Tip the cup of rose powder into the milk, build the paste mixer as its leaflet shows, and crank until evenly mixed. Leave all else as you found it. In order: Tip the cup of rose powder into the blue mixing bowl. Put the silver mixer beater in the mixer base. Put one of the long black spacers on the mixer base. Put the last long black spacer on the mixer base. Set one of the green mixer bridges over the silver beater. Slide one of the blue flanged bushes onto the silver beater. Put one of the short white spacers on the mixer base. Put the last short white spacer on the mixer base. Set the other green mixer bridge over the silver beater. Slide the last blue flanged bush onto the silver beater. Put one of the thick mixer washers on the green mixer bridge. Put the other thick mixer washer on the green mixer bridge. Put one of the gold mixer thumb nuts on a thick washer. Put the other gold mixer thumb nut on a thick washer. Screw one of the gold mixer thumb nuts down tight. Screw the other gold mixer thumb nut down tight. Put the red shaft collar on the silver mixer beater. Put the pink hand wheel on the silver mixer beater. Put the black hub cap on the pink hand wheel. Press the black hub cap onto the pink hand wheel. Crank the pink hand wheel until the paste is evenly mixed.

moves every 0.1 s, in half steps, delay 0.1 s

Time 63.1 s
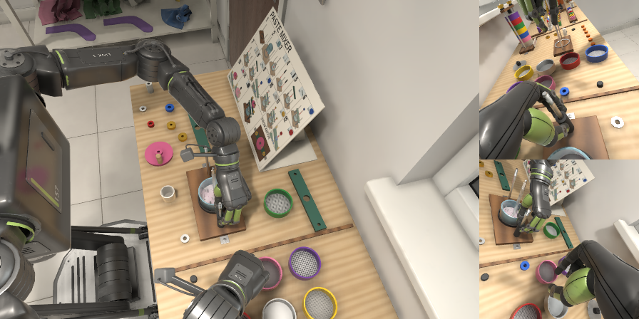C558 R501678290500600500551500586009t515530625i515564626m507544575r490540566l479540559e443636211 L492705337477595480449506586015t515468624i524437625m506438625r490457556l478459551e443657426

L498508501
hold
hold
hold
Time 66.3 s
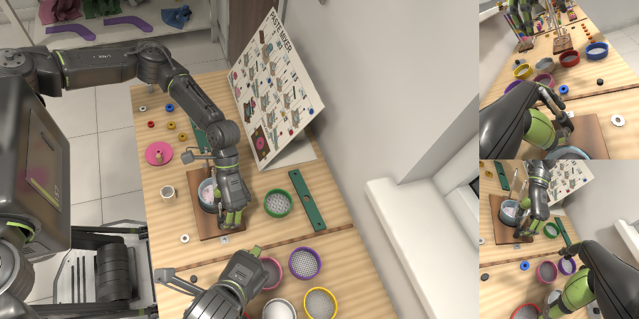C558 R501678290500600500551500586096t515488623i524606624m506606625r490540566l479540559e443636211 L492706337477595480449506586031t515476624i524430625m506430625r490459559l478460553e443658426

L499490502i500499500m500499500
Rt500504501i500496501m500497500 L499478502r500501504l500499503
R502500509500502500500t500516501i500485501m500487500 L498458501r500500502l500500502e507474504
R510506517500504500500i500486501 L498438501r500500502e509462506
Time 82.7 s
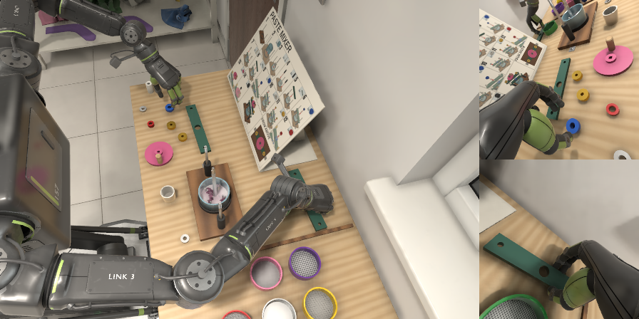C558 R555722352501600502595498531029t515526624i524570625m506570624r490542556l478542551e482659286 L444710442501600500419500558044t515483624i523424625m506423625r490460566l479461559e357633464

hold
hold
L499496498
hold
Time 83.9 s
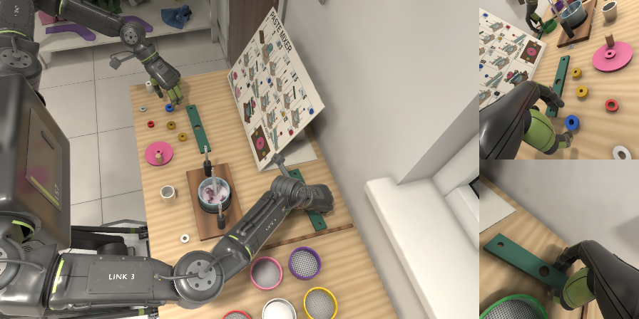C558 R554722352501600502595498531029t515526624i524570625m506570624r490542556l478542551e482659286 L444711443501600501419500558044t515483624i523424625m506423625r490460566l479461559e357633464

R490458489 L499520498
R480440482500502500500e509470459 L499526496
R467424475e509460444 L497526495
R459414468502502501500 L497520497
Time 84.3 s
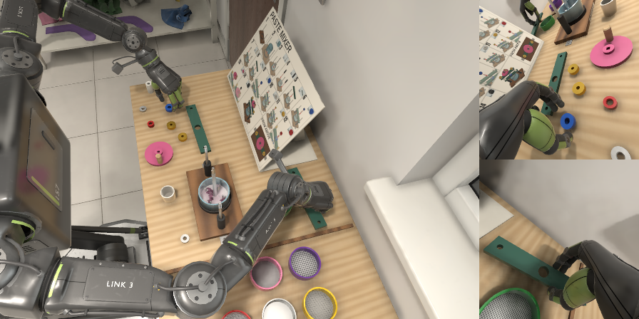C558 R551713349502600502595498530029t515526624i524570625m506570624r490542556l478542551e483655280 L444716442501600501419500558044t515483624i523424625m506423625r490460566l479461559e359634464

R456410463 L499512498
R454410463499502502500 L499508498t500494500i500506500m500506500
R454408463t502512497m499494499r500501500 Lt500488500i500512500m500512500
R452410464e493456448 Li500512500m500512500
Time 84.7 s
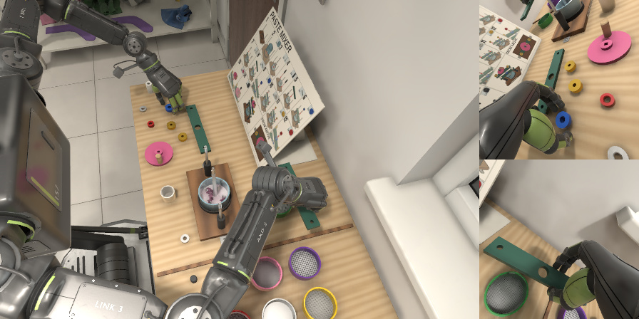C558 R542694342502600503596498529029t515526624i524570625m506570624r490542556l478542551e483647266 L444719442501600501419500558038t515480624i523427625m506427625r490460566l479461559e360635465

R448412463500502500500 Lt500492500i500505500m500505500
R445414465 Lt500502500
R438422469 Lt501496499i500502499m500502499r500500499
R428436477499502502500 Lt501490497i499506498m500505498r500500497l501499498
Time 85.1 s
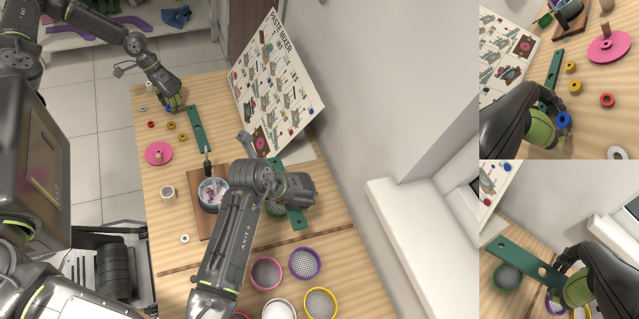C558 R528673334503600503596497528030t516525624i524570625m506570625r490543556l478542551e480637253 L444719442501600501419500558025t515474624i524435625m506434625r490460566l479461559e360635465

R417456492 Lt501487496i499506498m500506497
R411476509e499482502 Lt501488497r500500497l501499497
R407496529499502502500e509488521 Lt501487497i499507498m499506498r500500497
R408506544e516494541 Lr500500497l500500498
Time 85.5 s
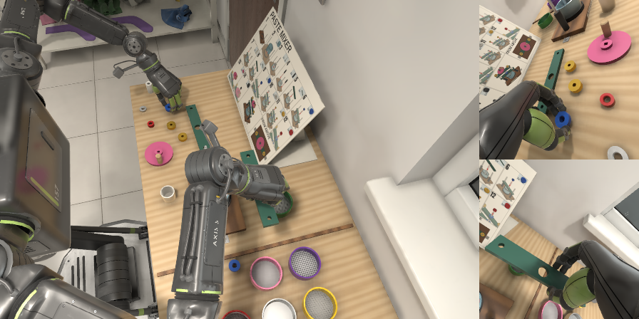C558 R510667336502600502597497526030t516525624i524570625m506570625r490543556l478542551e480633252 L444719442501600501419500558023t515473624i523435625m506435624r490460562l479460556e360635465

R410512551t500512497m500495499 Lr500500497l500500498
R416512552
R428514545500502500500 Lr500499497l500499498
R445516535
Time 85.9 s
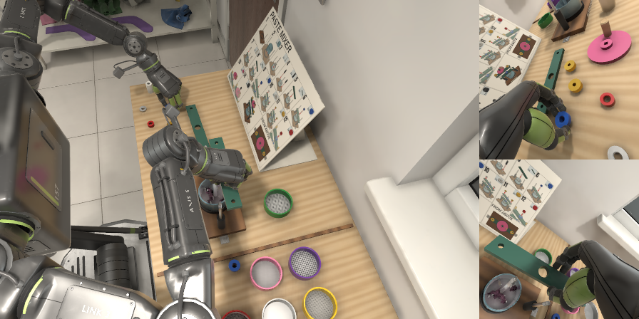C558 R493670346502600502597497526030t515525624i524570625m506570625r490543556l478542551e483634262 L444719443501600501419500558022t515472624i523435625m506435625r490460559l479460554e360635465

R468514520 Ll500499498
R486510507
R494504498 Lr499499499l500499498
R497500497
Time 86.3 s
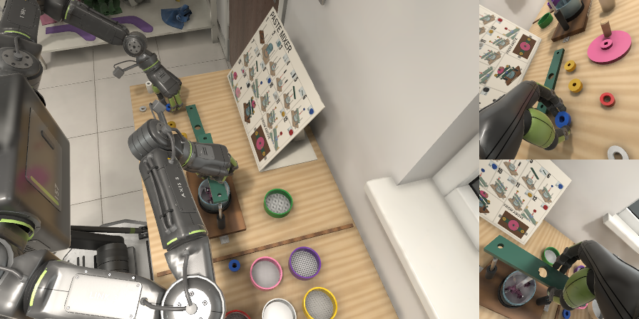C558 R487673350502600502597498525030t515526624i524570625m506570625r490543556l478542551e485636270 L444719442501600501419500558022t515472624i523435625m506435625r490459557l478459551e360635465

hold
Lr500499499
hold
hold
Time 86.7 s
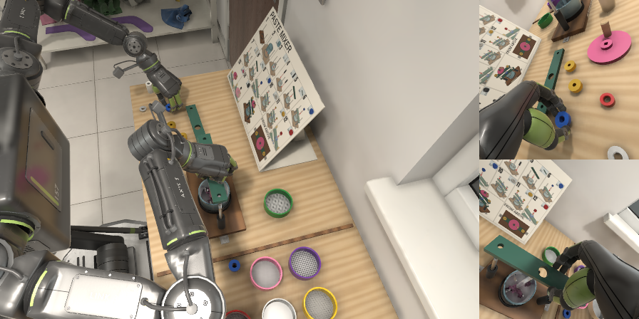C558 R487673350502600502597498525030t515526624i524570625m506570625r490543556l478542551e485636270 L444719442501600501419500558022t515472624i523435625m506435625r490458556l478458551e360635465

R499502498502500501500
R499506498504500501500t500513497m500494498
R499512496506500500500
R499518496506500500500
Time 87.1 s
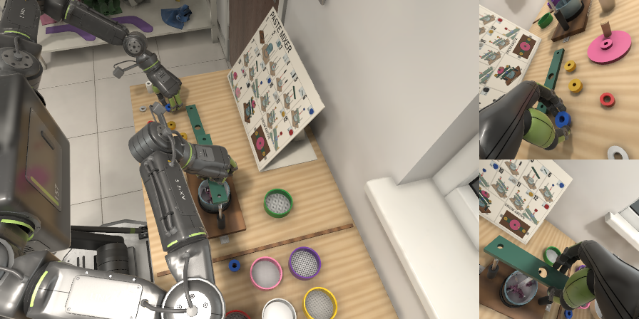C558 R487675350501600504597498525029t515526624i524570625m506570625r490543556l478542551e485636269 L444719443501600501419500558022t515472624i523435625m506435625r490457556l478458550e360635465

R499522498506500500500
R499520498506500500500
R499514498
R499508498
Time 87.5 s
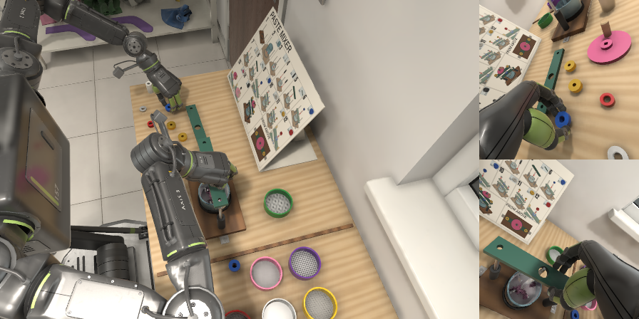C558 R487680350502600508597496525029t515526624i524570625m506570625r490543556l478542551e484641267 L444719442501600501419500558022t515472624i523435625m506435625r490457556l478458550e360635465

R499508498
R499508498 Lt500488497
R501506498
R500504500
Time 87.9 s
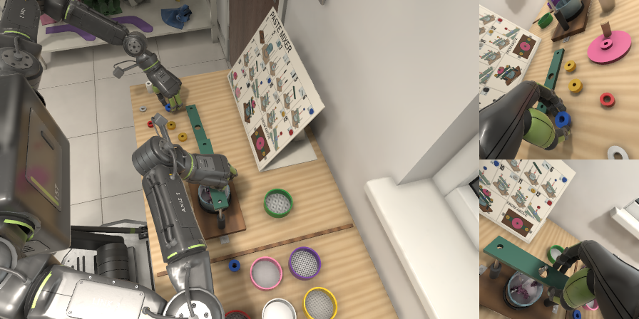C558 R487682350502600508597496525029t515525624i524570625m506570625r490543556l478542551e484642267 L444719442501600501419500558022t515472624i523435625m506435625r490457556l478458550e360635465

R500506500
R499510498
R499514498e500500500
R497516497
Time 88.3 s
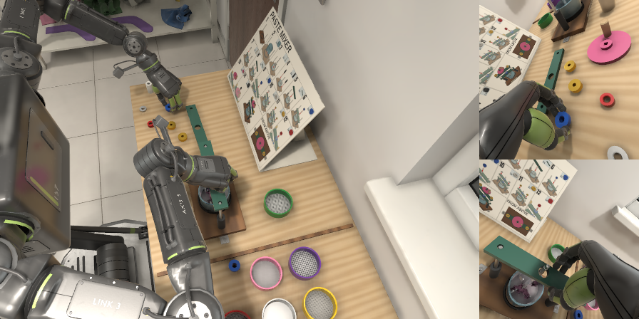C558 R487685350502600508597496525029t515525624i523570625m506570625r490543556l478542551e484643267 L444719442501600501419500558022t514472624i523435625m506435625r490457556l478458550e360635465

R498512493
R500510494
R501504498
R499500504
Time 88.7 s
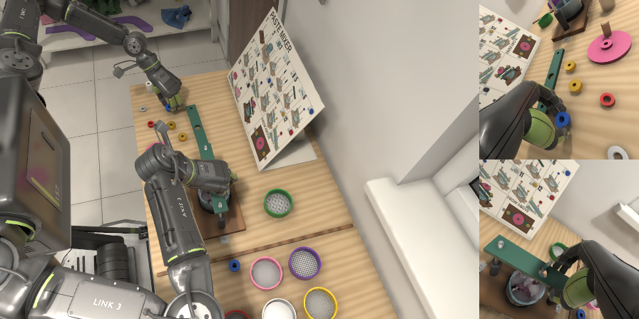C558 R487687350502600508597496525029t515525624i523570625m506570625r490543556l478542551e484644266 L444719442501600501419500558022t514472624i523435625m506435625r490457556l478458550e360636465

R496500501
R495500495
R499500496t502514497i499493498
R505500497
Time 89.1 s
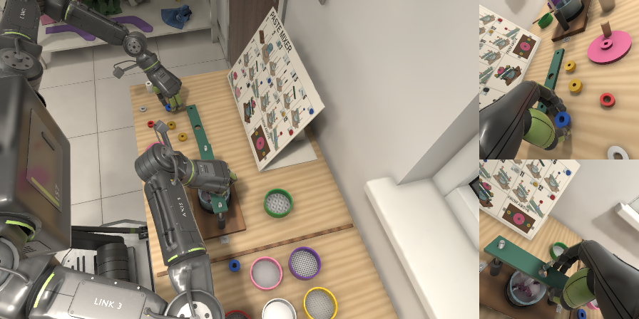C558 R487688350502600508597496525029t515525624i523570625m506570625r490543556l478542551e484644266 L444719443501600501419500558022t514472624i523435625m506435625r490457556l478458550e360636465

R500500500
R494500500
R495500497 L501498498
R500500494500498500500
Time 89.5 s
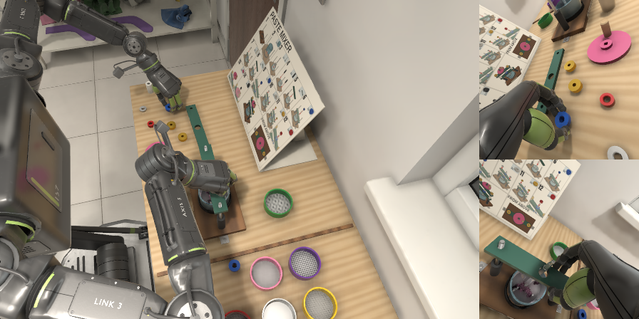C558 R487688350502600508597496525029t515525624i523570625m506570625r490543556l478542551e484645266 L444719442501600501419500558022t514472624i523435625m506435625r490457556l478458550e360636465

R501502496
R498504499
R498502499
hold
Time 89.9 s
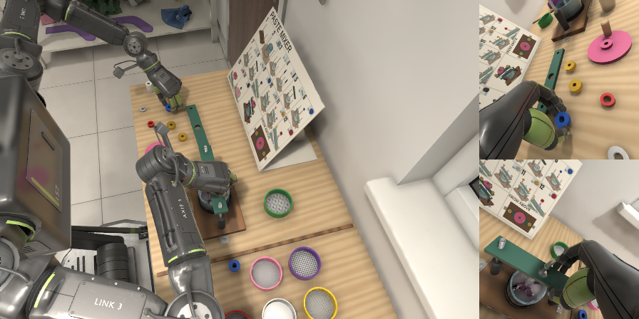C558 R487689350502600508597496526029t515525624i523570625m506570625r490543556l478542551e483645266 L444719442501600501419500558022t514472624i523435625m506435625r490457556l478458550e360636465

hold
hold
R499504498
R499512498
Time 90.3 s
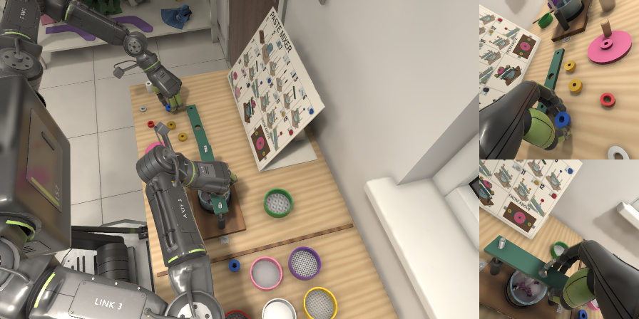C558 R487690350502600508597496526029t515525624i523570625m506570625r490543556l478542551e483646266 L444719443501600501419500558022t514472624i523435625m506435625r490457556l478458550e360636465

R499522498
R499530498
R499534498
R499534498
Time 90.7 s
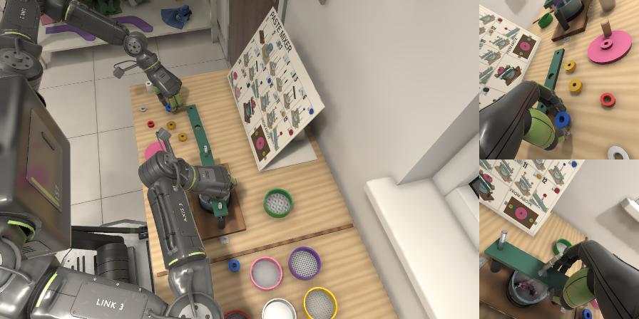C558 R487695350502600508597496525029t515525624i523570625m506570625r490543556l478542551e483648266 L444719443501600501419500558022t514472624i523435625m506435625r490457556l478458550e360636465

R499530498
R499524498e497506503
R499514498
R499506498
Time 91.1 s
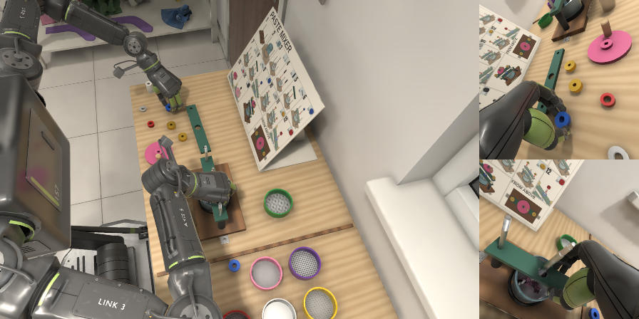C558 R487702350502600508597496526029t515525624i523570625m506570625r490543556l478542551e482652265 L444719443501600501419500558022t514472624i523435625m506435625r490457556l478458550e360635465

hold
hold
hold
Rt500507498i500496499m500497499 L499490498
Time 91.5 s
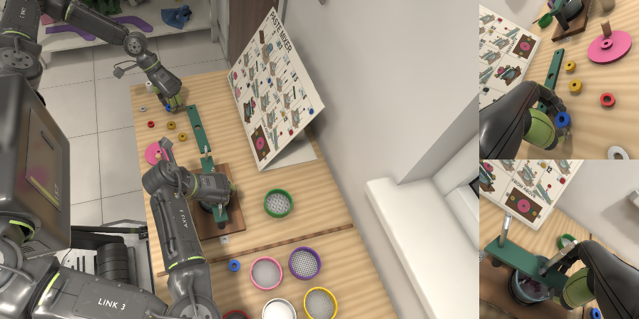C558 R487702350502600508597496525029t515525624i523570625m506570625r490543556l478542551e482652265 L444719442501600501419500558022t514472624i523435625m506435625r490457556l478458550e360635465

Rt499500500i500499500m500499500 L500480494t501489497i499506499m501505499
R499498498t500498500i500502500m500502500 L506464485500502500500
Rt500496500i500504500m500504500 L511448474
Rt500493500i500507500m500507500r500499502l500499501 L517432459500504500500
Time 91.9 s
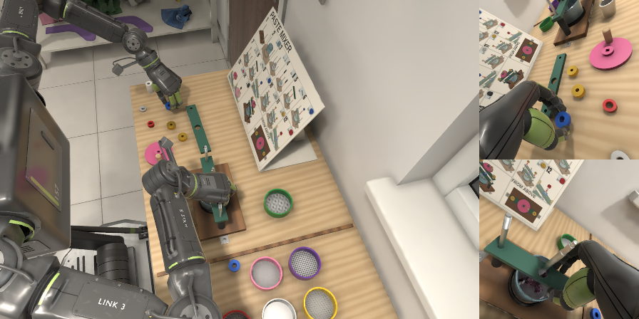C558 R487702350502600508597496525034t515523624i523572625m506572625r490543556l478542551e482652265 L446712440501600501419500559023t514472624i523435626m507434626r490457556l478458550e359634464

R499496498i500505500m500505500r500500504l501498505 L524424448500506500500t501490498
R499486498i500502500r500499504l500499503 L528420443500506500500
R498474499r500497504l501498505 L528420441500506500500
R500452500r500498504l500499504 L527422439500506500500
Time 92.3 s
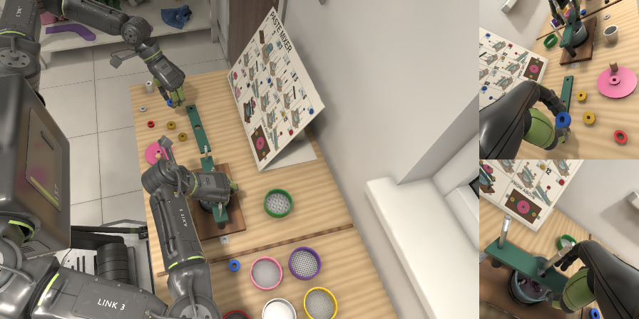C558 R487700350502600508597496525045t515517624i523577625m506577625r490542560l478541554e482652265 L451698430501600501421500562023t514473624i523436625m507435625r490457556l478458550e361634465

R501432498r500499505 L529424437500506500500
R499418498l500500502e506480502 L530428434500508500500e560504508
R497414495t500504500i500496500m500496500l501500502e507450504 L533432430500508500500
R498424485t500505500i500499500m500498500l501500501e505436497 L537438425500506500500
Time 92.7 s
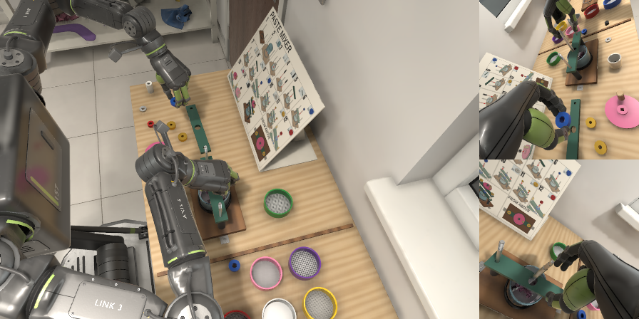C558 R487685350502600508597496526045t515517624i523576625m506577625r490540566l478539559e483647266 L458681416501600501425500566023t514473624i523436625m507435625r490457556l478458550e371636466

R499434471500502500500t500503500i500497500m500497500 L536448420498506499500
R498456446500502500500t500503500 L539458415498506499500
R502474424500502500500t500499500i500501500m501500500 L542468412500506500500
R512488408500502500500t500505499i500499500m500498500 L543480410501506498500e602492473
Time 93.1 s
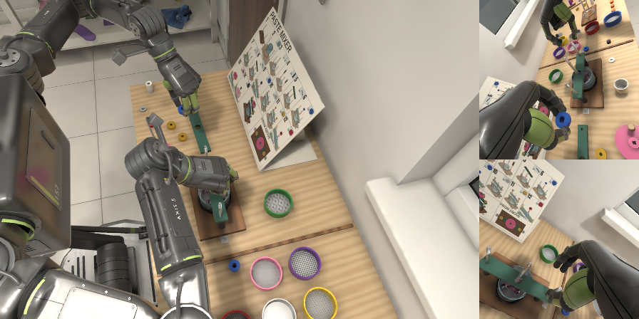C558 R487673339502600508597496524037t515521624i523573625m506573625r490540566l479539559e481636255 L468670396501600500428500569023t514473624i523436625m507435625r490457556l478458550e398637464

R524496401498502499500t500499500i501500500m500499500 L543490408501506498500
R533498401498504499500t500499500i500499500 L543494408500506500500
R534500403 L543498410500506500500
R530498402498502501500 L542498412499506498500t502489497
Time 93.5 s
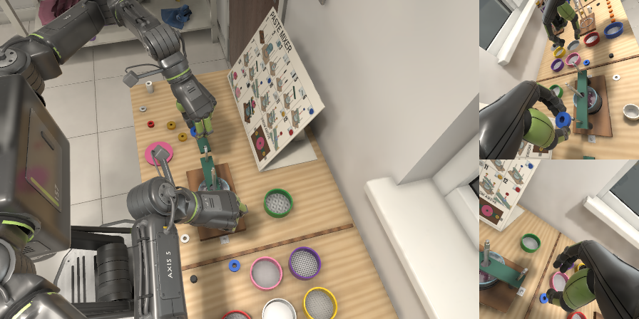C558 R494673318502600507597496522037t515521624i524573625m506572625r490540566l479539559e469637233 L478669376501600501431500573023t514473624i523436625m507435625r490457556l478458550e420636455

R524498401498502499500 L541500416499506498500
R517498399500502500500 L533504430500506500500
R509498405500502500500 L522506448500504500500e543496462
R503496443 L512504472
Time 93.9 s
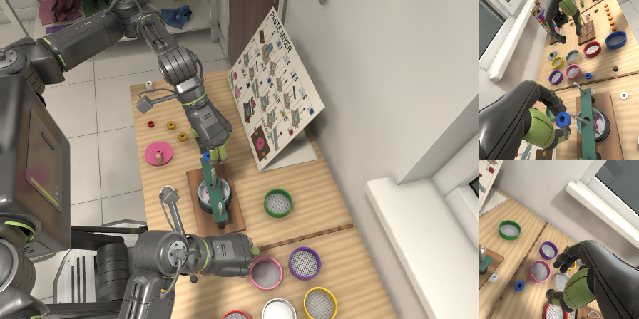C558 R499673295502600506598496521037t515521624i523573625m506572625r490540566l479539559e449636215 L486670359501600501434500576023t515473624i523435626m507435625r490457556l478458550e434636444

R498496483498502499500
hold
hold
hold
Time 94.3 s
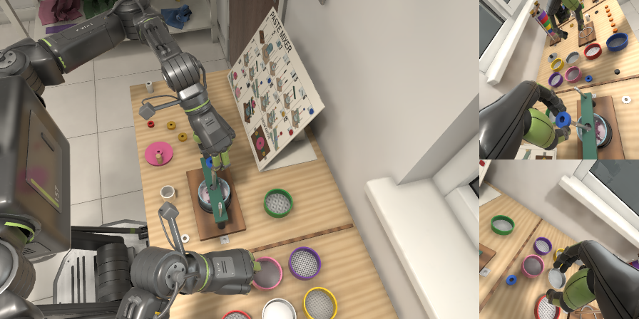C558 R499672293502600506598497520037t515521624i523573625m506572625r490540566l479539559e448636214 L486671359501600500434501575023t515473624i523435626m507435625r490457556l478458550e435636443

hold
L494496500
hold
hold
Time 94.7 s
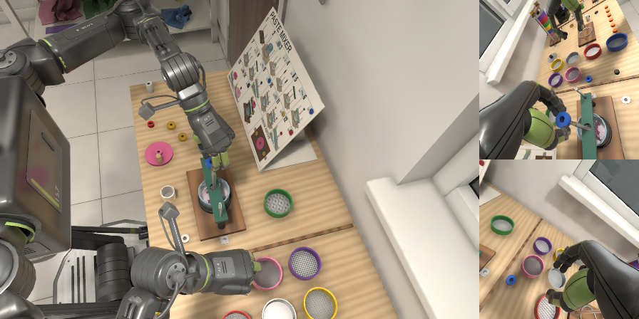C558 R499672293502600506598497520037t515521624i523573625m506572625r490540566l479539559e447636214 L486670358501600500434501575023t515473624i523435626m507435625r490457556l478458550e434636443

hold
hold
R495498457 L498502499
R490498413500502500500 L499506498
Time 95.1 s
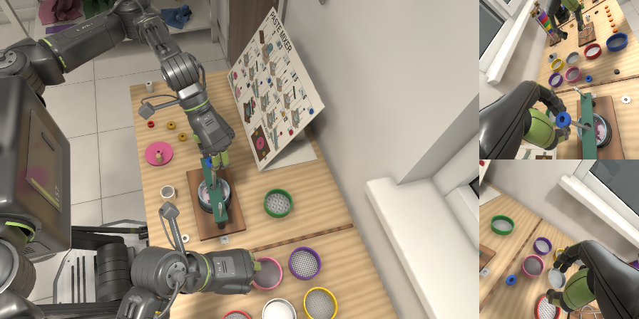C558 R499673290502600505598497520037t515521624i523573625m506572625r490540566l479539559e444635211 L486671359501600500434501575023t515473624i523435626m507435625r490457556l478458550e434636443

R482496396
R475496398498502499500
R470498401 L499498502
R467498404498504499500e384488484
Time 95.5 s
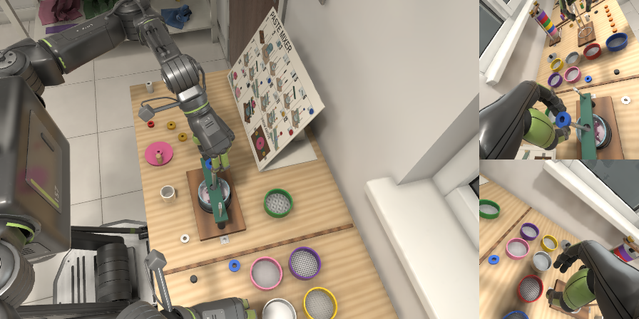C558 R494672266503600505598496519037t515521624i523573625m506572625r490540566l479539559e417631203 L486671358501600500434501575023t515473624i523435626m507435625r490457556l478458550e435636443

R472498404e396494495
R483498402500502500500e413496502
R497498402498502499500e439496504
R510496401498504499500e462496504
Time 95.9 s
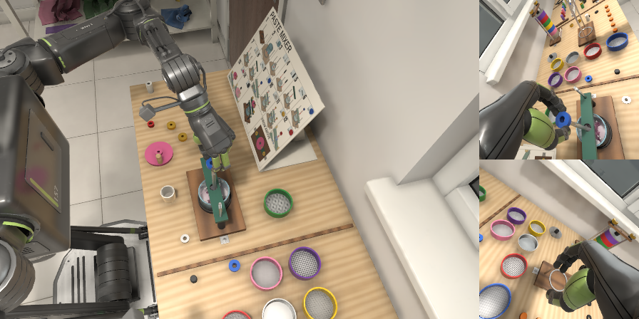C558 R490672247503600504599496516037t515521624i523573625m506572625r490540566l479539559e401630202 L486671358501600500434501575023t515473624i523435626m507435625r490457556l478458550e435636443

R517498399e481502503
R520498400498502501500e496504501
R522498400e504506499
R522500402498504499500
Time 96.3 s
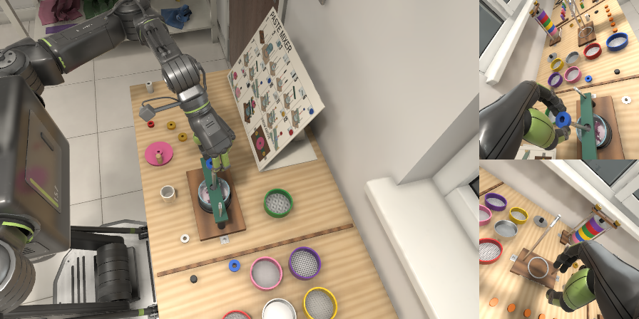C558 R494672224503600503599497514037t515521624i523573625m506572625r490540566l479539559e395630203 L486671358501600500434501575023t515473624i523435626m507435625r490457556l478458550e435636443

R522500402
R525504405496502499500
R531518415496502499500
R537536429498504499500
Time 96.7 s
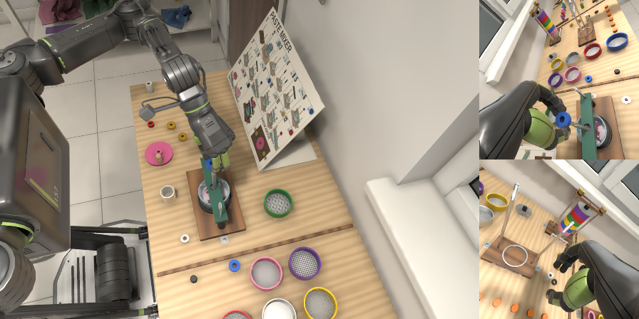C558 R501675200503600502599497512037t515521624i523573625m506572625r490540566l479539559e401631202 L486671358501600500434501575023t515473624i523435626m507435625r490457556l478458550e435636443

R544556450498504499500
R549572472
R550580491496504499500
R548584505
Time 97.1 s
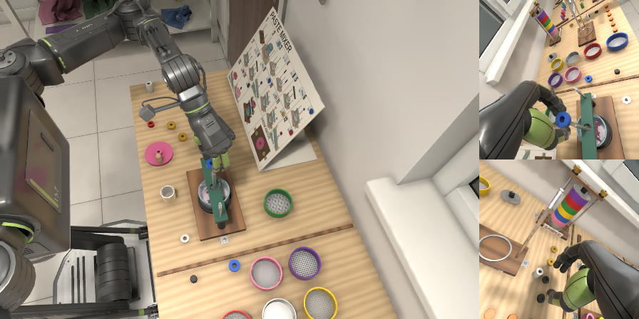C558 R512690192503600501599497510037t515521624i523573625m506572625r490540566l479539559e414633202 L486671358501600500434501575023t515473624i523435626m507435625r490457556l478458550e435636443

R544580512
R538570512498502499500
R525550509
R513528506498502499500
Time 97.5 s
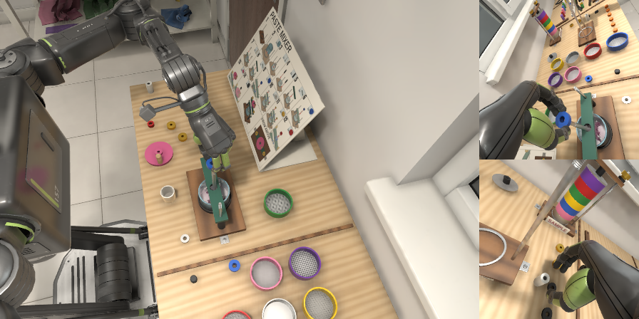C558 R520705194503600501600497509037t515521624i523573625m506572625r490540566l479539559e423634204 L486672358501600500434501575023t515473624i523435626m507435625r490457556l478458550e435636443

R505510503
hold
hold
hold
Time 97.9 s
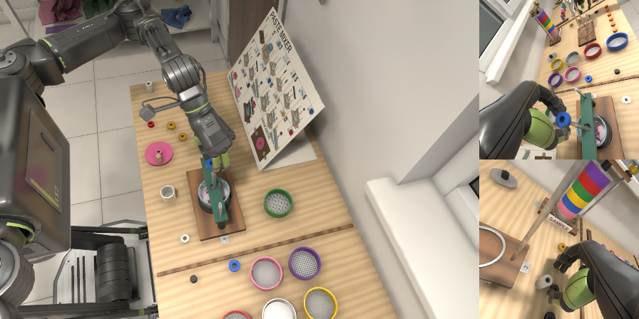C558 R521708194503600500600497508037t515521624i523573625m506572625r490540566l479539559e427635205 L486671358501600500434501575023t515473624i523435626m507435625r490457556l478458550e435636443

hold
R497496503
R498496506 L497500503
hold
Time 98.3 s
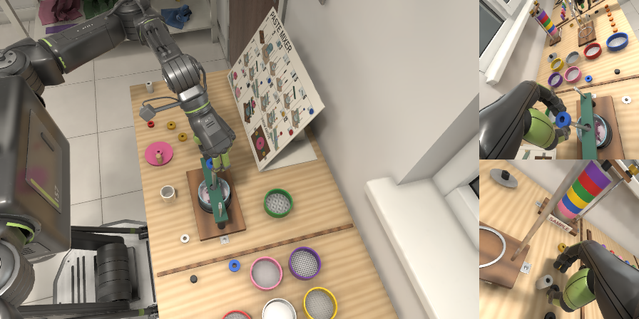C558 R521708194503600500600497508037t515521624i523573625m506572625r490540566l479539559e426635205 L486672358501600500434501575023t515473624i523435626m507435625r490457556l478458550e434636443

hold
R497496503
Lt502490498i500505499m499506498
hold
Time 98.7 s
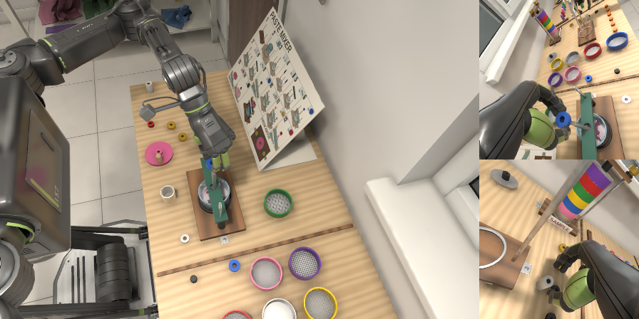C558 R521708195503600500600497508037t515521624i523573625m506572625r490540566l479539559e426635205 L486672358501600500434501575023t515473624i523435626m507435625r490457556l478458550e434636443

R498502501 Lt502491498m499505498
R497510503501500498500
R497520503 L499500502499500498500t500491498
R497524503 L499504502
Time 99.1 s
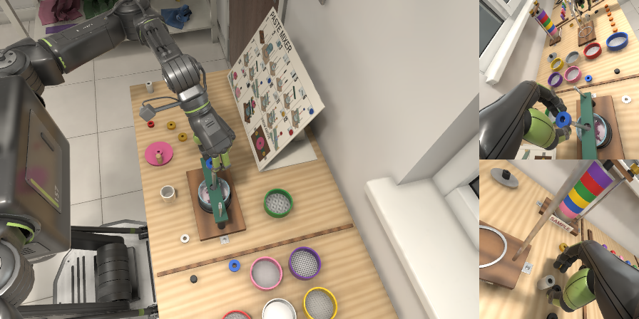C558 R521711195503600500600497508037t515521624i523573625m506572625r490540566l479539559e427635205 L487672358502600500434501575023t516473624i524435626m506436625r490457556l478458550e434637444

R497524503 L498508501499500498500
R496520501 L498512499
R496512501 L498516501
R497506503t500505500i500495500m500495500 L496520501i499504499
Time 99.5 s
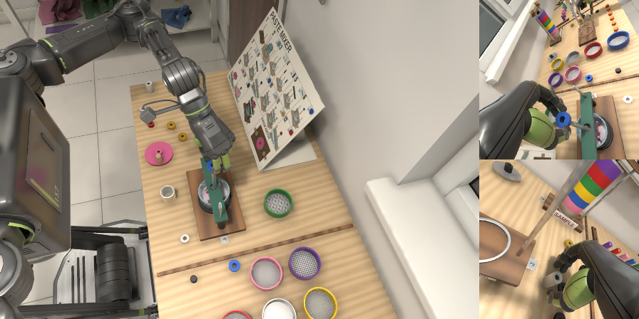C558 R521716195504600500600496508037t515521624i523573625m506572625r490540566l479539559e429636205 L487675358503600499434502575023t516473624i524435626m506436625r490457556l478458550e434638444

Rt500511500i500489500m500488500 L498524501
Rt500511500i500489500m500488500 L498530501
Rt500502500i500498500m500499500 L498536499t500491498m500504499
Rt500504499i500499500m500499499r500500499l500500499 L496542499
